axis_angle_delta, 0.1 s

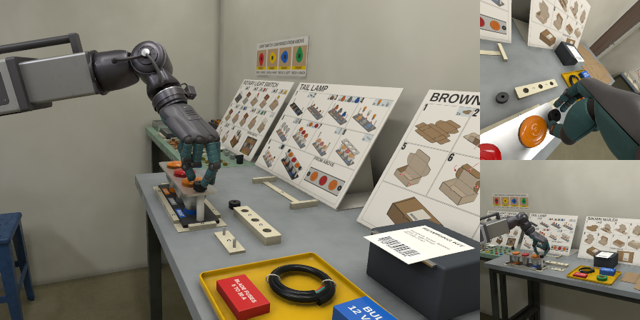R 712 -80 96, -1 0 -100, 74 -67 -1, 27, tips 16 27 122, 24 69 123, 6 69 123, -8 28 68, -17 31 59. Base. Camera 727 -732 282, 9 97 -23, 100 -9 3

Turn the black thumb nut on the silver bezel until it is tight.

position: 0.0 -0.1 -0.1; rotation: 0.00 -0.03 1.00 26.5; gripper: 2.9; thumb: -0.1 -0.2 0.0; index: 0.0 0.0 0.0; middle: 0.0 0.1 0.0; ring: -0.1 0.2 0.7; little: -0.1 0.1 0.9
base: 0.0 0.0 0.0
